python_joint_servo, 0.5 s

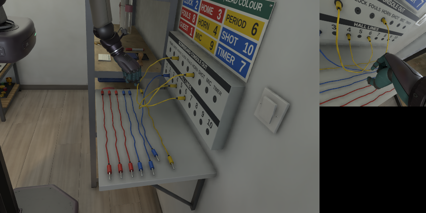R joints 10 55 30 118 59 -46 -20, 510 68 188, 9 15 -98, 78 -62 -2, 13, tips 15 27 124, 15 67 126, 6 43 74, -10 40 66, -21 39 60. Torso joints 940. Base. Camera 350 -807 607, 28 81 -51, 96 -25 13
arm.servo_j([0.179, 0.958, 0.516, 2.052, 1.026, -0.810, -0.351])
arm.gripper.move(0.013)
arm.move_thumb(0.015, 0.027, 0.124)
arm.move_index(0.015, 0.067, 0.126)
arm.move_middle(0.006, 0.043, 0.074)
arm.move_ring(-0.010, 0.040, 0.066)
arm.move_little(-0.021, 0.039, 0.060)
torso.move(0.940)
base.move(0.000, 0.000, 0.000)

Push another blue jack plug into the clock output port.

arm.servo_j([0.219, 0.998, 0.308, 2.055, 0.729, -0.782, -0.572])
arm.move_thumb(0.015, 0.026, 0.124)
arm.move_index(0.015, 0.066, 0.125)
arm.move_little(-0.021, 0.039, 0.059)
